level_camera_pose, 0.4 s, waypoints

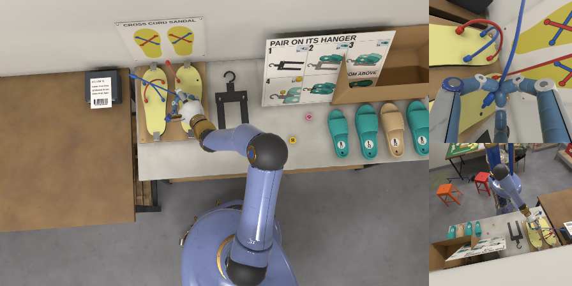R -134 1282 404, -47 46 75, 62 -44 65, 4, tips 0 -12 132, 7 5 132, -8 5 131. Base. Camera 2160, -1 98 18, 100 1 0
R467820351453546575562456565004t500500500i500500500m500500500 B500500500

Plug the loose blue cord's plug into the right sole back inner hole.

R463827355457521588580464548000t500506496i495495496m505497496
